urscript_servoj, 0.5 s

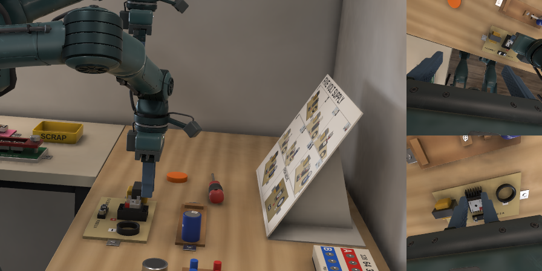R joints 102 21 -116 99 -82 68 -100, 436 -61 891, 0 0 -100, -9 -100 0, 25. L joints 113 33 -89 104 -68 98 -107, 403 105 1105, 0 0 -100, 0 -100 0, 110. Torso joints 381. Base. Camera 425 -1329 1346, 8 96 -26, 99 -7 7
servoj([1.7839, 0.3648, -2.0173, 1.7358, -1.4240, 1.1824, -1.7498]) # right
rq_move(196) # right
servoj([1.9775, 0.5802, -1.5575, 1.8206, -1.1796, 1.7115, -1.8697]) # left
rq_move(0) # left
set_torso([0.381])
set_base([0.000, 0.000, 0.0000])

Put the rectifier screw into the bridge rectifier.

servoj([1.7055, 0.2878, -2.0027, 1.3430, -1.3471, 1.2245, -2.0591]) # right
rq_move(203) # right
servoj([1.9776, 0.5805, -1.5575, 1.8222, -1.1797, 1.7110, -1.8686]) # left
set_base([0.000, 0.000, -0.0001])
